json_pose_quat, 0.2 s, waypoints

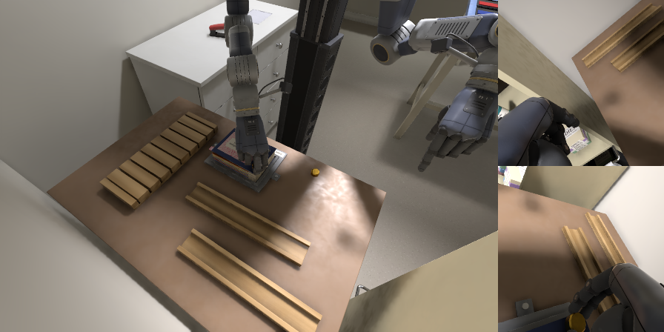R 419 153 69, 2 4 -100, 64 77 4, 17, tips 15 29 124, 24 60 126, 6 63 125, -10 41 58, -21 40 53. L 230 471 190, 0 -1 -100, -99 -11 0, 63, tips 15 7 124, 15 -99 126, 6 -44 74, -10 -40 66, -21 -39 59. Base. Camera 742 383 571, -48 -38 -79, -63 77 1
{"right": {"position": [0.419, 0.153, 0.069], "rotation": [0.003, 0.339, 0.941, 0.020], "gripper": 0.017, "thumb": [0.015, 0.029, 0.124], "index": [0.024, 0.060, 0.126], "middle": [0.006, 0.063, 0.125], "ring": [-0.010, 0.041, 0.058], "little": [-0.021, 0.040, 0.053]}, "left": {"position": [0.230, 0.471, 0.190], "rotation": [0.002, 0.743, -0.669, 0.001], "gripper": 0.063, "thumb": [0.015, 0.007, 0.124], "index": [0.015, -0.099, 0.126], "middle": [0.006, -0.044, 0.074], "ring": [-0.010, -0.040, 0.066], "little": [-0.021, -0.039, 0.059]}, "base": [0.000, 0.000, 0.000]}

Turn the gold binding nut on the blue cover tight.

{"right": {"position": [0.421, 0.152, 0.069], "rotation": [0.009, 0.529, 0.849, 0.017], "gripper": 0.003, "thumb": [0.017, 0.038, 0.122], "index": [0.023, 0.054, 0.124], "middle": [0.006, 0.056, 0.123], "ring": [-0.010, 0.041, 0.057], "little": [-0.021, 0.040, 0.052]}, "left": {"position": [0.230, 0.470, 0.190], "rotation": [0.002, 0.743, -0.669, 0.002], "thumb": [0.015, 0.006, 0.124], "index": [0.015, -0.100, 0.126], "ring": [-0.010, -0.040, 0.065], "little": [-0.022, -0.039, 0.059]}}
